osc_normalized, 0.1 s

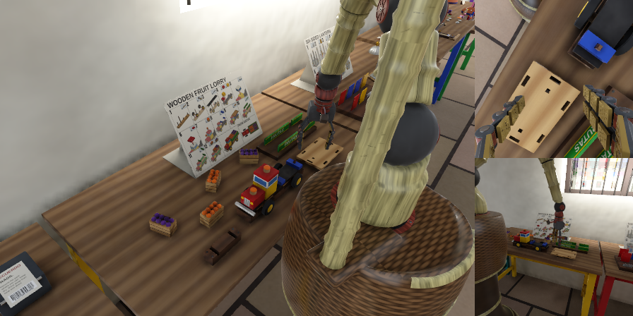R 479 -302 101, 0 0 -100, 61 80 0, 92. Base. Camera -237 570 871, 64 -46 -62, -55 -83 4

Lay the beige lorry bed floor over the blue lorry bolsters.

[0.012, -0.086, -0.030, -0.001, 0.000, -0.222, -0.94, 0.000, 0.000, 0.000]
